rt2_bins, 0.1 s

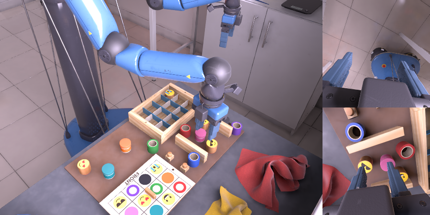R 573 -236 839, -1 0 -100, -91 42 1, 44. L 481 300 855, 0 0 -100, 0 -100 0, 94. Base. Camera 702 -821 1490, -31 65 -69, 90 43 0

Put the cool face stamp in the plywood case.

0 132 125 125 129 128 123 136 128 128 128 128 128 128 0 128 128 128
